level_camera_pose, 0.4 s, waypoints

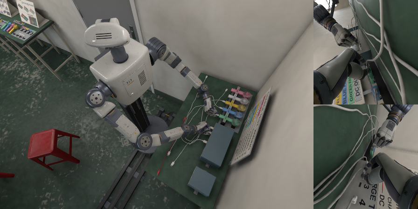R 252 1164 418, 74 58 -36, 45 -2 89, 2, tips 15 35 124, 16 59 125, 6 45 62, -10 43 56, -22 41 51. L 331 1165 560, 77 40 -49, 54 0 84, 0, tips 16 -38 124, 16 -58 125, 7 -45 63, -10 -43 56, -22 -42 51. Base. Camera 1214, -10 86 50, 99 11 0
R563791354574558464545498589002t500500500i500500500m500500500r500500500l500500500 L583791390577540451554500584000t500500500i500500500m500500500r500500500l500500500 B500500500

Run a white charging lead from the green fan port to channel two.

R563791354573558464545498589000t504535482i507465480l501499501 L585791389577540451554500584000t504463478i508538477l500500501
